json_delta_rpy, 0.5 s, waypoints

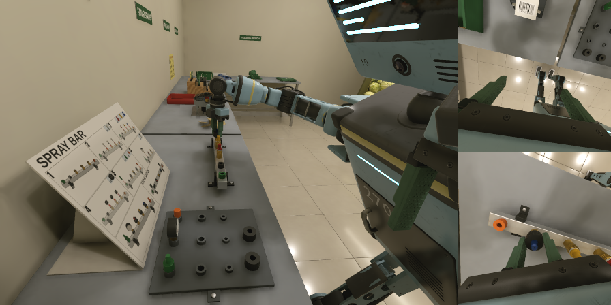R 466 -612 949, 0 0 -100, -52 85 0, 33. L 317 245 1147, 0 0 -100, 0 -100 0, 110. Base. Camera 521 351 1303, -11 -90 -42, -99 10 4

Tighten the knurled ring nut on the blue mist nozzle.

{"right": {"position": {"x": -1.1, "y": 0.2, "z": 0.0}, "rotation": {"roll": 0.1, "pitch": -0.1, "yaw": -1.3}, "grip": 0.43}, "left": {"position": {"x": -0.3, "y": 0.1, "z": 0.1}}, "base": {"forward": -0.2, "left": 0.1, "turn_left": 0.0}}
